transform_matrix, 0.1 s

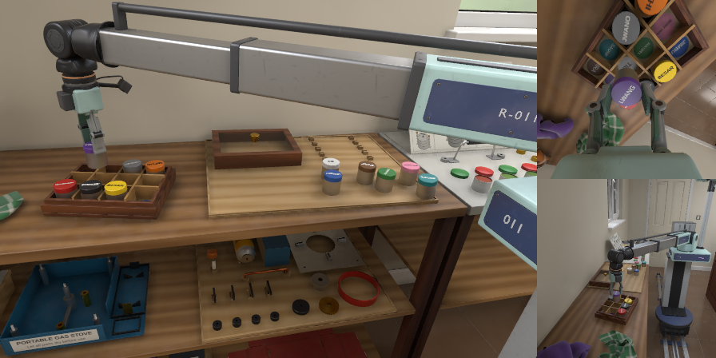R 834 -557 139, -1 0 -100, -52 86 0, 44. Base. Camera 641 278 487, -23 -84 -49, -97 24 4
matrix: -0.856 -0.517 -0.006 0.834 -0.517 0.856 -0.002 -0.557 0.006 0.001 -1.000 0.139; gripper: 0.044
base: 0.000 0.000 0.000

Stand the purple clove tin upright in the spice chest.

matrix: -0.855 -0.518 -0.002 0.881 -0.518 0.855 -0.003 -0.568 0.003 -0.001 -1.000 0.127; gripper: 0.035
